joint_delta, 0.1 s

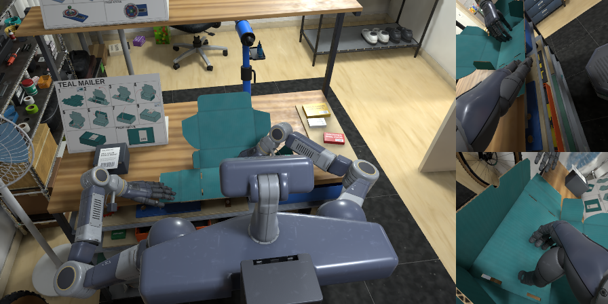R joints 32 78 -78 80 101 -71 -45, 502 -44 887, 1 1 -100, 4 100 1, 59, tips 15 10 124, 21 84 126, 4 83 126, -12 84 121, -28 86 109. L joints 84 70 -73 91 108 -92 -68, 394 338 892, 2 -5 -100, -24 97 -5, 30, tips 56 -104 74, 27 -143 97, 4 -153 102, -18 -145 97, -40 -125 83. Torso joints 483. Base. Camera -392 112 1926, 70 -6 -71, -11 -99 -2

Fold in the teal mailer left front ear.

R496493490494493503498500t502504500i501503500m499504501r500500500l500501500 L585465476583490491507501t500500500i500501501m500499500r500500500l500500500 T499 B500500500
